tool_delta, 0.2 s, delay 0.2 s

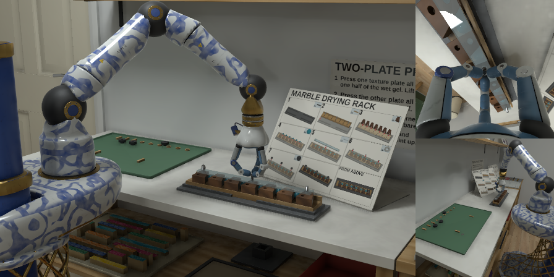R 121 529 1564, 0 100 -1, 100 0 2, 9, tips 0 -12 132, 11 6 132, -11 7 132. Base. Camera 597, 0 26 97, 100 1 0

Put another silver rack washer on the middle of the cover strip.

R500500504500500500491t500503498i495498497m505497497 B500500500
